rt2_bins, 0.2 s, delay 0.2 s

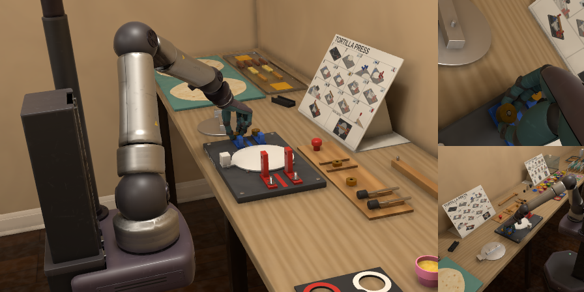R 408 485 44, -1 0 -100, 86 51 -1, 18, tips 14 30 124, 23 64 125, 6 62 124, -10 40 63, -21 39 57. Base. Camera -16 -1067 682, 21 90 -39, 96 -26 -7

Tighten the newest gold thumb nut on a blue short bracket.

0 128 128 128 126 127 48 248 128 125 130 129 129 129 128 130 128 128 128 127 128 128 127 128 128 128
